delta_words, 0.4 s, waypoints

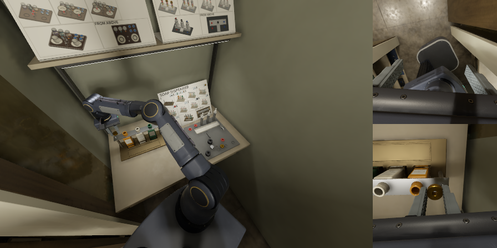R -427 591 455, 0 100 -1, -88 0 -47, 26. L -410 390 -215, 0 100 0, -19 0 98, 110. Base. Head -45 48. Camera 779, 0 75 66, 100 0 0

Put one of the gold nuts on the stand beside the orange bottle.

R left 26 up 7 away 5 ccw 12 close 26 L right 0 B500500500
